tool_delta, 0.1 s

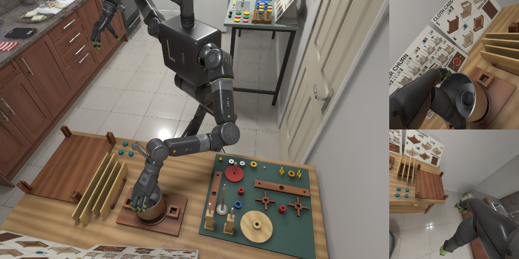R -473 605 1160, 0 100 0, -74 0 -67, 96, tips 15 -12 123, 21 106 124, 4 106 125, -13 107 122, -28 104 102. L -232 889 449, 0 100 0, 54 0 84, 96, tips 15 20 119, 21 -112 120, 4 -112 122, -12 -108 121, -28 -104 102. Base. Camera 1042, -3 74 67, 100 4 0

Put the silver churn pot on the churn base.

R500499500 L500500514500500500500t496480504i498519505m500513502r502508502l500500500 B500500500
